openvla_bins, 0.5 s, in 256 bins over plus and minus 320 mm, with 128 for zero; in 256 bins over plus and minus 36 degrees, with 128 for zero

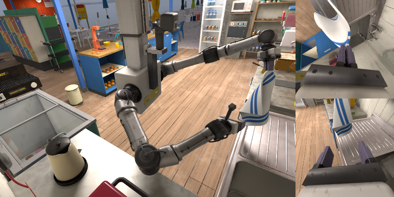R 443 118 805, 80 -12 59, 60 20 -77, 70. L 680 -167 886, 6 100 5, 35 3 -94, 4. Base. Camera 1712, -7 -85 -53

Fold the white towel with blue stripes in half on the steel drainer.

120 143 134 163 130 118 191 123 135 119 154 179 131 2 128 128 128
